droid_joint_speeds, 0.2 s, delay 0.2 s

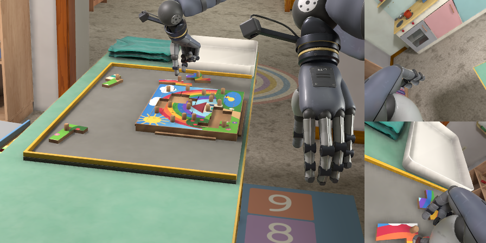R joints 22 75 -46 90 53 -97 144, 347 -592 57, 0 0 -100, -63 -77 0, 17, tips 15 25 124, 15 69 125, 6 44 74, -10 40 66, -21 39 59. L joints 82 86 -90 135 55 -109 127, 359 430 231, 0 0 -100, -17 -99 0, 96, tips 15 12 123, 21 -106 124, 4 -106 125, -13 -107 122, -28 -104 102. Torso joints 721. Base. Camera 707 1185 595, -19 -91 -37, -98 19 5

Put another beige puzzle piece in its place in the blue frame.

[-0.01, -0.07, -0.02, -0.06, -0.05, 0.03, 0.00, 0.88, 0.000, 0.028, 0.000, 0.002, -0.024, -0.002, 0.000, 0.000, 0.000, 0.000, 0.000, 0.000, 0.000, 0.000, 0.000, 0.00, 0.00, 0.00, 0.00, 0.00, 0.00, 0.00, 0.00, 0.000, 0.000, 0.000, 0.000, 0.000, 0.000, 0.000, 0.000, 0.000, 0.000, 0.000, 0.000, 0.000, 0.000, 0.000, 0.000, 0.000, 0.000, 0.00]
